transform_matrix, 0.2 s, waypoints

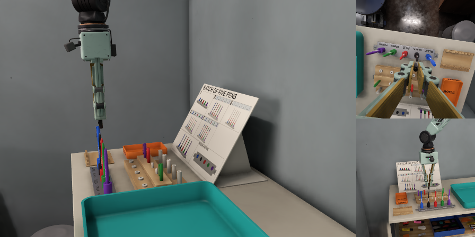R 628 -502 1020, -1 -1 -100, 100 1 -1, 10. Camera -449 -431 1223, 94 -28 -21, -29 -96 -1
matrix: -0.013 1.000 -0.010 0.628 1.000 0.013 -0.013 -0.502 -0.013 -0.010 -1.000 1.020; gripper: 0.010

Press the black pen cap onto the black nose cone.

matrix: -0.013 1.000 0.000 0.630 1.000 0.013 0.001 -0.498 0.001 0.000 -1.000 1.011; gripper: 0.000
